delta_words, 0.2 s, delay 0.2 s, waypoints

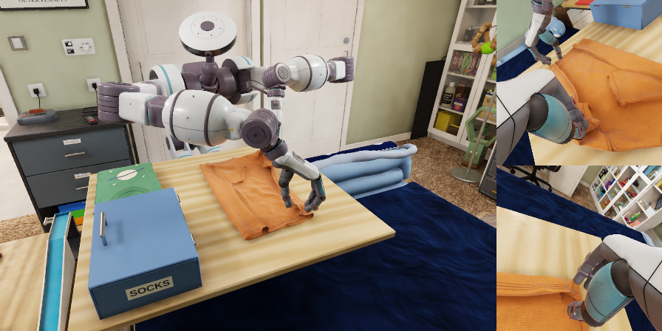R 132 500 726, -4 100 -4, 99 3 -15, 34, tips 21 31 154, 30 85 155, 6 85 154. L 65 459 1063, -12 99 4, -11 -5 99, 0, tips 19 -52 154, 29 -61 154, 6 -64 155. Base. Camera 1407, -1 46 89, 100 2 0

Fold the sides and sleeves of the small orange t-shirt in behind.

R away 4 tipnear 1 open 1t500501500i500500500m500499501 L right 0 ccw 1 open 1t506469487i499519492m501510494 B500500500
